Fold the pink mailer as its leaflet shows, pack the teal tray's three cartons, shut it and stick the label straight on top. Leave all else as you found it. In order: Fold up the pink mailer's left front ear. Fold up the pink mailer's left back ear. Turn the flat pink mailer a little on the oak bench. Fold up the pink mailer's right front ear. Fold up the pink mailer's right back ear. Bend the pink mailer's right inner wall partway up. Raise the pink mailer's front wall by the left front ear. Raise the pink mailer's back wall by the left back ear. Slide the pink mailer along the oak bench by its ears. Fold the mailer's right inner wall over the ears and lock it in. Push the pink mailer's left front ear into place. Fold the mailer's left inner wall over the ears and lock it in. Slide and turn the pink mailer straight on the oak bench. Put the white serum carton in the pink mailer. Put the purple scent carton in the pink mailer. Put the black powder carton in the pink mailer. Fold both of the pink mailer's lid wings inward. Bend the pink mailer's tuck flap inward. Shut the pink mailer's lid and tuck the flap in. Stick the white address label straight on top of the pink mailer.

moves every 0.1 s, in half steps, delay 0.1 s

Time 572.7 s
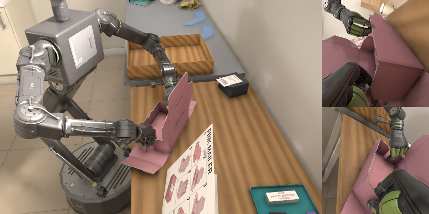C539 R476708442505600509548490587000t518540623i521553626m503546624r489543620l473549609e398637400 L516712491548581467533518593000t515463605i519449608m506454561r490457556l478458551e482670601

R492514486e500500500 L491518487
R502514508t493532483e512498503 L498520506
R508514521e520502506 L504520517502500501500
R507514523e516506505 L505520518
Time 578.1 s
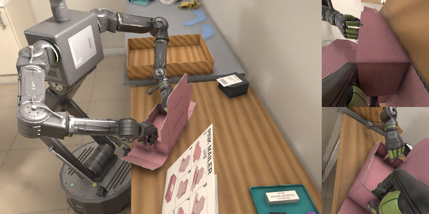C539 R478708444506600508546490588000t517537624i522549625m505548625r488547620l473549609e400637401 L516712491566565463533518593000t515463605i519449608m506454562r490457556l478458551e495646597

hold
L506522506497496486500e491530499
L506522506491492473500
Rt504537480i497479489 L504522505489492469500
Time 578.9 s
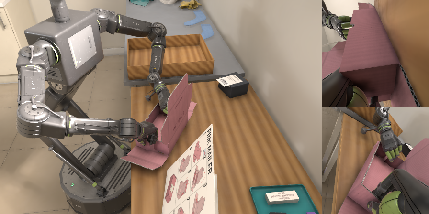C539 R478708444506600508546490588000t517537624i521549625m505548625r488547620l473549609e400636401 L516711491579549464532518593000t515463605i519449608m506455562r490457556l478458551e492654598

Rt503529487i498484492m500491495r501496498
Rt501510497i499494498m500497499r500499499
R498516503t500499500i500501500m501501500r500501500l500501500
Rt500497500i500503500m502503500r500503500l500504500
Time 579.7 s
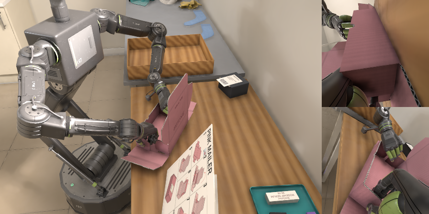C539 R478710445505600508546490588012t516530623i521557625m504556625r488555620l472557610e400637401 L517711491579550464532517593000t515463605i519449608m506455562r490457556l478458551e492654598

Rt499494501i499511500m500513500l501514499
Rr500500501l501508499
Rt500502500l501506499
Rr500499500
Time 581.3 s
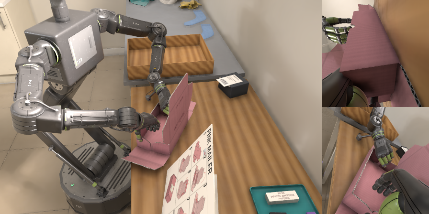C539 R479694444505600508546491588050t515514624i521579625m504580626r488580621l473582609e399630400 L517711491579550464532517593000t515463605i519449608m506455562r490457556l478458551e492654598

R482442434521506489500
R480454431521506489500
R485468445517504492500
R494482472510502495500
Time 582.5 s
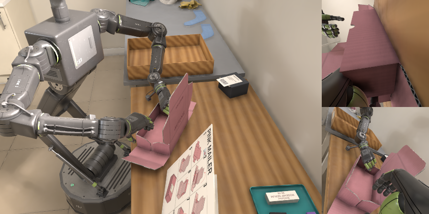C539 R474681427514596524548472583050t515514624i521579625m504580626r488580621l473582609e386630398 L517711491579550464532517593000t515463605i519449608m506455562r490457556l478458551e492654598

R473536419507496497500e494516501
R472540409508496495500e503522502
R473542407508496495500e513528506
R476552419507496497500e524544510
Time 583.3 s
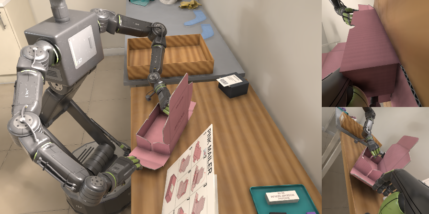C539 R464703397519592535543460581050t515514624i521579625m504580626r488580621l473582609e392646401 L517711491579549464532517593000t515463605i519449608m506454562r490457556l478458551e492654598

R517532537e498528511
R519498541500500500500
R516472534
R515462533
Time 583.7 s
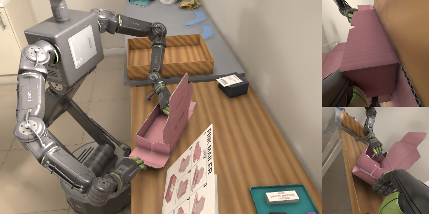C539 R467708404519591537543459581049t515514624i521579625m504578625r488580621l473582609e393653403 L517711491579549464532517593000t515463605i519449608m506454562r490457556l478458551e492654598

R517460537m499502500
R525468539
R533480542
R529490533
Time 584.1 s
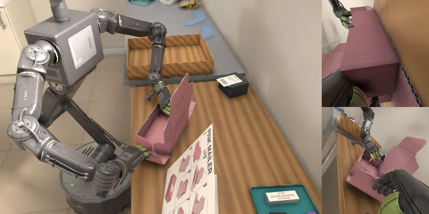C539 R471701412519591536543459581049t515514624i521579625m504579625r488580621l473582609e390650402 L517711491579549464532517593000t515463605i519449608m506454562r490457556l478458551e492654598

R516496515
Rm500502500
hold
hold
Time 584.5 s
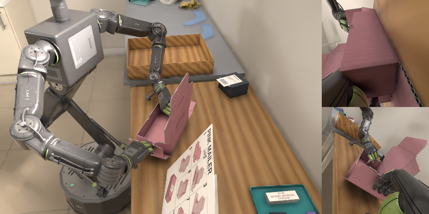C539 R474700415519591536543459581050t515514624i521579625m503580625r488580621l473582609e392650402 L517711491579549464532517593000t515463605i519449609m506454562r490457556l478458551e492654598

Rm501501500
R506500506500500500500
R519496522504496498500m501500501
R532492539510494495500e530506509
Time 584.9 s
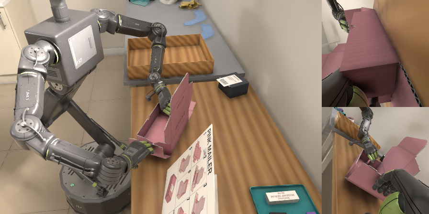C539 R475700415519591537542458581050t515514624i521579625m504580625r488580621l473582609e392650402 L517711491579549464532517593000t515463605i519449609m506454562r490457556l478458551e492654598

R540490549513492494500
R539492551516492493500
R533498556520492491500m499500500e533536523
R527502555523492491500e527546529
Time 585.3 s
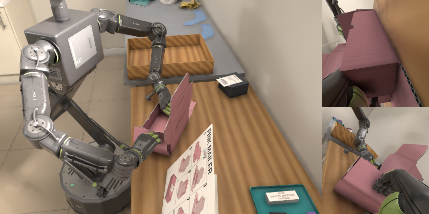C539 R483698426521585548535447577050t515514624i521579625m505580626r488580621l473582609e399653405 L517711491579549464532517593000t515463605i519449609m506454562r490457556l478458551e492654598

R522504552520492491500m499500499e527544529
R518504542513492494500
R511502524507496497500i501501500
hold
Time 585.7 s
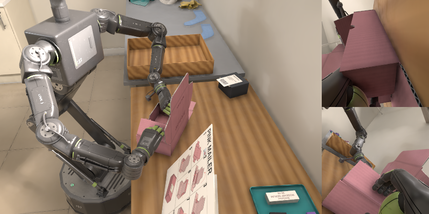C539 R487699436523577560527436572049t515514624i521578625m504579625r488580621l473582609e405661411 L517711491579549464532517593000t515463605i519449608m506454562r490457556l478458551e492654598

hold
R508504521491500504500t500502500i500499500r500498500l500497501
R516508543481500507500t500508499i500496500m500499500
R518508547472500511500t501515498i499493499m500497500l500498500
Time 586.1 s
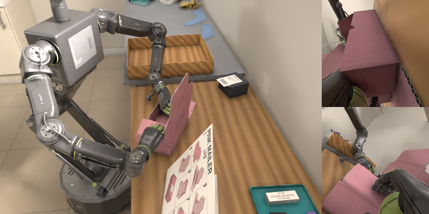C539 R488699439522579557528439574047t515515624i521577625m504578624r488579621l473581609e405662411 L517711491579549464532517593000t515463605i519449608m506454562r490457556l478458551e492654598

R514510537465500514500t501517497i499492499m501495500
R512508526464500513500t499494501i500504501m500500501
R508508524465500514500t500492501i500507501
R508512521465500514500t500493501i501508501
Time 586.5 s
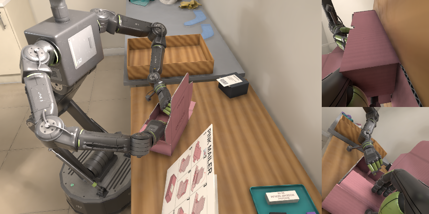C539 R490701444514592536533462586041t515518624i521574625m504576625r488578621l473580609e406657409 L517711491579549464532517593000t515463605i519449609m506454562r490457556l478458551e492654598

R507512516464500513500t500497500i500502500m500501500e519466496
R505510510464500513500i500499500
R505510508465500514500t500502500i500499500r500496500l500497500
R505510508465500514500t500509500i500497500m500498500r500495500l500495500
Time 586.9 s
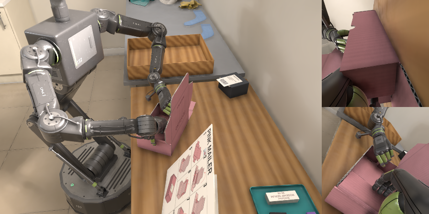C539 R491703446504599510535490593050t515512624i521578626m504577625r488578621l473580609e411650409 L517711491579549464532517593000t515463605i519449609m506454562r490457556l478458551e492654598

R505510508464500513500t501515498i500494499m500497499
R504510509464500513500t501518498i500493499m500496500
R504510509468500513500t501514498i500496499m500497500
R504506509480500509500t500509499i500499500m500499500
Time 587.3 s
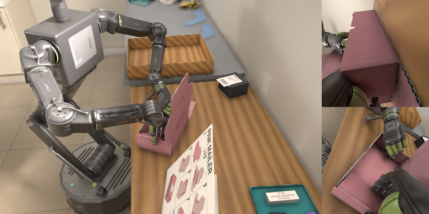C539 R491706446494598483535518592042t515516624i521573625m504574625r488573621l473575609e417645411 L517711491579549464532517593000t515463605i519449608m506454562r490457556l478458551e492654598

Rt500506499i500503500m500501500
R503500507t500504500i500504501m500502501
Rt500503500
Rt500503500m500502501
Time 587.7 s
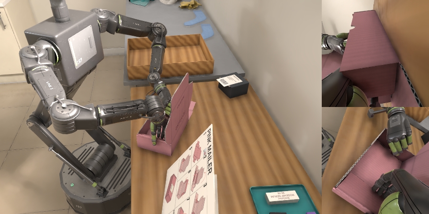C539 R491706446491597477535525591046t515515624i521576625m504575625r488573621l473575609e420643412 L517711491579549464532517593000t515463605i519449608m506454562r490457556l478458551e492654598

Rt500503500i500501500
Ri500501500m500501500
hold
R502510501t501511499i500497500m500499500
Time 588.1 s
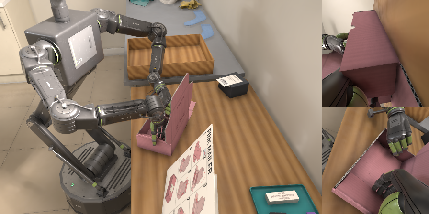C539 R491706447491597477535525591048t515513625i521577626m504576625r488573621l473575609e421643412 L517711491579549464532517593000t515463605i519449608m506454562r490457556l478458551e492654598

R504522498t501522496i500491498m500496499
R503530495t502533492i499486497m500493498
R505532496t502529493i499490498
R506524502t501524495i500492499m500494500r500496500l500496500
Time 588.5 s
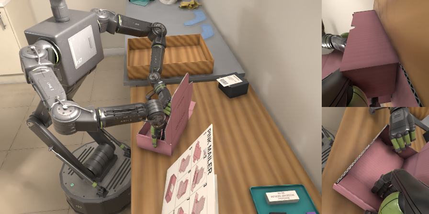C539 R491710445491597477535525590032t516522623i521568624m504571624r488573621l473575609e420645413 L517711491579549464532517593000t515463605i519449608m506454562r490457556l478458551e492654598

R506514509t500514497i500499500m500498500
Rt499508499i500503501m500501501
Rt498505500i500505502m500503501
Rt498503500i500506501m500503501
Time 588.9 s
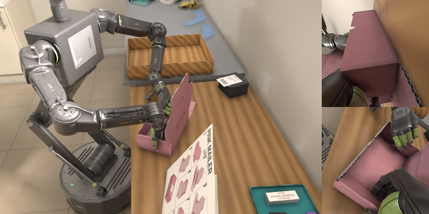C539 R491712444491597477535525590031t516522624i521567624m504569624r488569621l473571609e421646413 L517711491579549464532517593000t515463605i519449608m506454562r490457556l478458551e492654598

R503504507t499514497i500498500m500499500
Rt501529491i500489497m500495498
Rt503540485i500482495m500491497
hold
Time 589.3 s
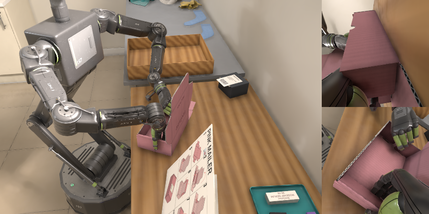C539 R491713444491597477535525590028t515524624i521567624m504568624r488569621l473571609e421647413 L517711491579549464532517593000t515463605i519449608m506454562r490457556l478458551e492654598

R504500509503498499500t504539484i499482494m501490497r500495500l500495500
R502500508506498499500
R501500506508496498500t504536485
R498502503509494496500m500489496e492502495
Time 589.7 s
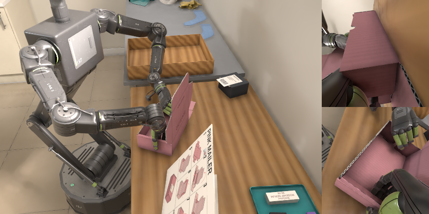C539 R491713443492597478534524591023t515528623i520565624m504567625r488565622l473567609e420647413 L517711491579549464531518593000t515463605i519449608m506454562r490457556l478458551e492654598

R499502502511496497500i500482494
R497502501511496497500m500488495
R497502498512496496500t503532486i500481493r500494498
R498502496515496495500
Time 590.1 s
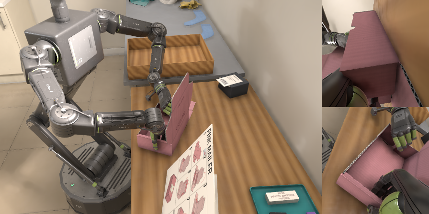C539 R491713442495598484532517593020t515531622i521567625m504567626r488565622l473566609e419647412 L517711491579549464531518593000t515463605i519449608m506454562r490457556l478458551e492654598

R496502495515496495500t503529488i500479492m501486493
R495502492515496495500
R496504495514496497500t503529488i499478492m501487495r501496499l500496500
R495504497511496497500
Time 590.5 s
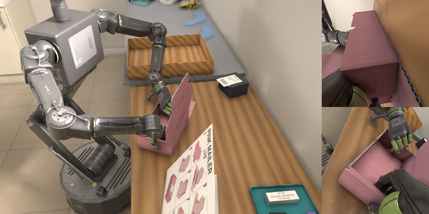C539 R491713441498600493530507595013t515536621i522565624m504564624r488562621l473566609e416649411 L517711492579549464531518593000t515463605i519449608m506454562r490457556l478458551e492654598

R497504498r500495499
Ri499477491m500487494
hold
Rt503525489r501494498
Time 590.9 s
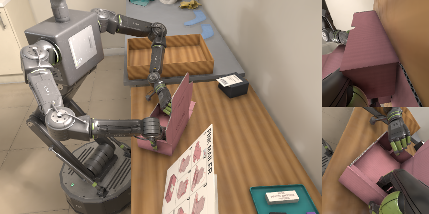C539 R490713441499600496529504596011t515538621i520564625m503563624r487561621l473562609e415650411 L517711492579549464532518593000t515463605i519449608m506454562r490457556l478458551e492654598

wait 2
Lt502489494i502510492
Lt500499500i500501500m500500501
Lt500502500i500498501m500500501
Lt500505500i499496501m500500501
Lt501510501i498486500m500501503r500501502l500501501
Rt503524490m501487494 Lt501511503i498486499m500501505r500503503l501502505
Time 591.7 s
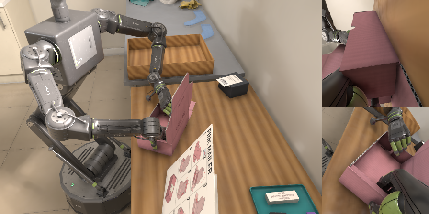C539 R490713441499600496529504596010t515538621i520564625m503563624r488561621l473562609e415650411 L517711491579549464532518593001t515466605i519446609m506454562r490457556l478458551e492654598

Lt502503501i499491499m500502508r500502506l500501504
Li500498499m500502512r500501504l501502504
Lm500501510l501501504
Lt500499500m500502512r500500502l501501504
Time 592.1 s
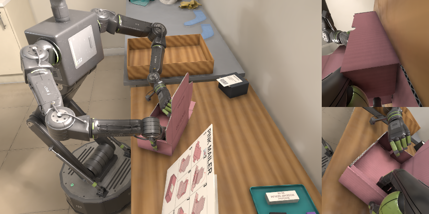C539 R490713441499600496529504596010t515537621i520564625m503562624r488561621l473562609e415650411 L516711491580548463532518593011t517472606i518435608m506456567r490460561l478461556e492654598

Lt500499500m500500513r500500502
Lm500500513r500500502
Lm500498511r500500502l500500501e486530503
L513528506500498493500r500500502e475546513
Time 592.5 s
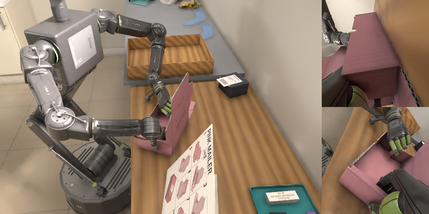C539 R490713441499600496529504596010t515537621i520563625m503562624r488560621l473562609e415650411 L515711491580547462533518593010t517471606i518435608m506456577r490460564l479461559e491655598

L514528509m499499506r500500502e464560520
Rt503523490m501487493r500494498 Lm499499506e458564521
Li500504498m499500504e458564518
Lm500500503e455564514
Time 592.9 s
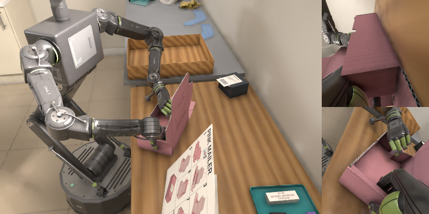C539 R490713441499600496529504596010t515537621i520563625m503562624r487560621l473562609e415650411 L515711491580547462533518592012t517471606i517432609m506455580r490460566l479461560e487662601

R498504499 Li501505498m500501502e454562513
Li501505498m500501501e453560511
Li501506497e451560507
Rt503523491i500478490m502487493r501494497 Lm499501501e450560504
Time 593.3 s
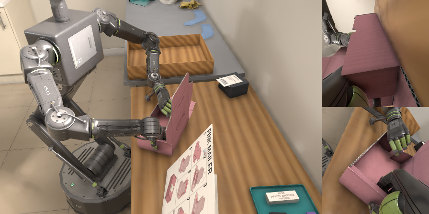C539 R490713441499600496529504596010t515537621i520563625m503562624r487560621l473562609e415650411 L515711491580547462533518593011t517471606i517434608m506455578r490460566l479461560e481669604

Lm499502500e450558501
Lm499502500e450556501
L512524507500498496500m500502500e458546499
L510504506503498507500e499502502
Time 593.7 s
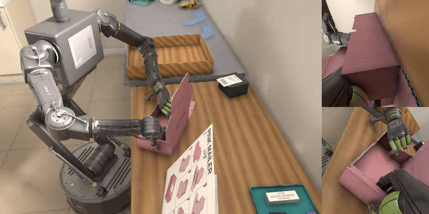C539 R490713441499600496529504596010t515537622i521563624m504561623r488559620l473562609e415650411 L516711491580547462533518593008t517470606i518438606m506457574r490460566l479461560e475676605

L508480505507500519500i500501500e537454502
L505458503510502525500i500500501e557422500
L494444501511502528500i499498501m500499500e559408497
L484444499514502530500i499497501
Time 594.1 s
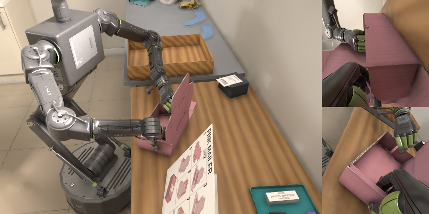C539 R490713441499600496529504596009t516537622i521562624m505561623r488559620l473562609e415650411 L516706492571562465531518594007t517470606i518438607m506458575r490460566l479461560e482667605

L475448491516502531500
L462458481519502531500m500499499
L448466470522502528500
L441470463525502525500
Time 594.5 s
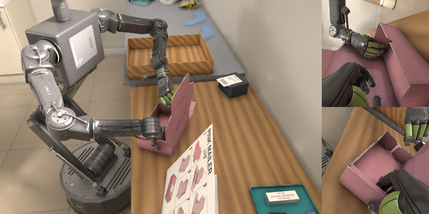C539 R490713441499600496529504596009t516537622i521562624m505561623r488559620l473562609e415650411 L509696489554580473528513595009t517470606i518435608m506457575r490460566l479461560e493649601

L437472461525502525500
L439472462526502526500
L442472461525502525500
L447476464521500523500
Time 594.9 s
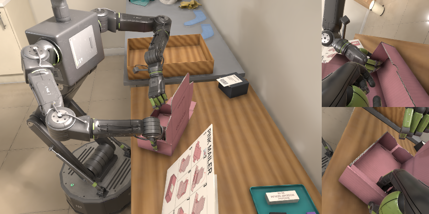C539 R490713441499600496529504596009t516537622i521562624m505561623r488559620l473562609e415650411 L496691481537592489529500596009t517470606i518435608m506457574r490460566l479461560e498639585

L456480472517500518500
L474488486510502511500
hold
Rt502525490i499477490m500486493l500498500 L499498502
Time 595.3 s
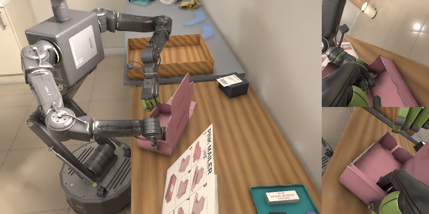C539 R490713441499600496529504596009t516537622i521562624m505561623r488559620l473562609e415650411 L487688476527596499530493595009t517470606i518435608m506457574r490460566l479461560e499634573

hold
hold
hold
L499498502
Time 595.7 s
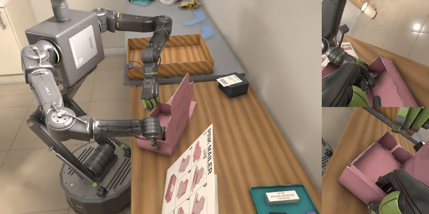C539 R491713441499600496529504596008t516537622i523561624m504559623r488558620l473561609e415650411 L488688476527596499530493595009t517470606i518435608m506457574r490460566l479461560e499634573

L499496502
hold
L499498502
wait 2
Lt500501502i500499503m500500501
Lt501507509i499491511m500499511r500501505l501500501
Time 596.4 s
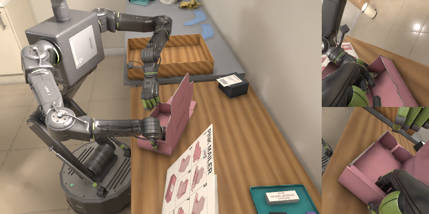C539 R491713441499600496529504596008t516537622i524561624m504559623r488557619l473560609e415650411 L488688477527596499530493595009t517470606i518435608m506457574r490460566l479461560e499634573

Lt501521517i498477517m499490532r499499525l501502514
Lt500531516i502467513m498462547r496473550l499490538
Lt498532507i503474505m498441537r497442548l494458546
Li503487499m499449516r499442527l492438527
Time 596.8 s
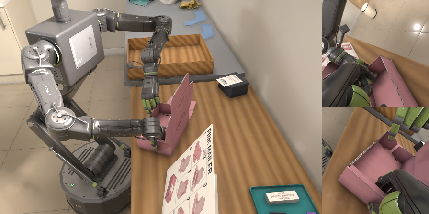C539 R491713441499600496529504596008t516537622i524561624m504559623r488557619l473560609e415650411 L488688477527596499530493595048t518491624i516410626m505445609r489457596l480463578e499634573

Lt498510497i503494498r501466506l495450504
Lt499504499m500491499r501485498l499474493
Lr500491498l500490496
Ll500495497
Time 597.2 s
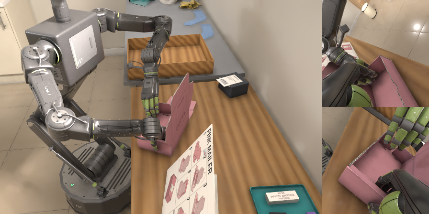C539 R490713441499600496529504596008t516537622i524561624m504559623r488557619l473560609e415650411 L488688477527596499530493595096t516512623i520399626m504395625r488400623l472401605e499634573

Rt501523491i496481492m501489495r500497499 L497498498t500495501i500502500m500505500r500504500l500502501
R494506498506500499500t500516495i497485494m501491496r500498500 L489502479502500501500t500493502i500502500r500505500l500505503
R495508497508500498500t500512497i498488496m501492497r500499500 L482506458502500504500t499492501m500505500r500505500l499505503
Rt501509497i500490496m500493497 L472512435504500505500t499494500m500505500r500504500l500505502e490500425
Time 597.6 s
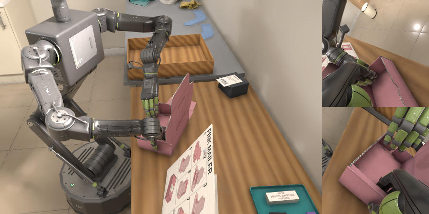C539 R490713441500600497529503596008t515536623i520561624m504559623r488558620l473560609e414650411 L487688475526596499530493595092t516508624i521404627m504398625r488398622l473401605e499634571

R495508497503500499500t500508498i499491497m500495498 L468514423504500505500m500505500r500505500l500504502
Rt500507498m500496498r500500501 L466512419504500505500t500496500m500505500r500505500l500505502
Rt500506498i500492497m500497499r500501501 L468512423504500505500t500495500i500491498m500505500r500505500l500506501
Rt500505498 L472510435502500504500t500494500m500505500r500505500l500505501
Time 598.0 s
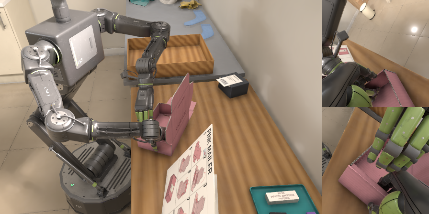C539 R490713441500600499529500596009t515535623i520560624m504559623r488558620l473560609e414651411 L480691459522597502530491595082t515502624i521405627m504404625r488404622l473408608e495636553

Rt500504499i500493498 L478508453502500504500t500495500m500505500r500505500l500505500
L489502476t500495500m500505500r500505500l500504500
Rt500504499i500494498 Lt500495500m500505500r500505500l500504500
Rm500498500 L501498503t500495500m500505500r500505500l500504500
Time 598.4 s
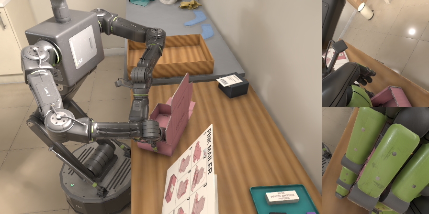C539 R490714441500600500529500596009t515534623i521560624m504558623r488558621l473560609e414651411 L476693448519598505530489595076t515495624i521398626m504410625r488410622l473416609e491637542

Ri500495498 Lt500496500m500505500r500505500l500504500
Lt500496500m500505500r500505500l500504500
Lt500496500m500505500r500505500l500504500
Lt500496500m500505500r500505500l500504500
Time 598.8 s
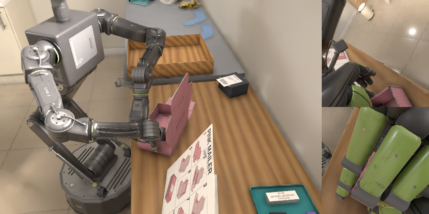C539 R490714441500600500529500596010t515534623i521559624m504558623r488558621l473560609e414651411 L476693448520598505530489595067t515489624i521398625m504417625r488417622l473421609e491637542

Lt500496500m500505500r500505500l500504500
Lt500497500m500505500r499505500l500504500
Lt500497500m500505500r499505500l500504500
Lt500501500m500505500r500505500l500505500
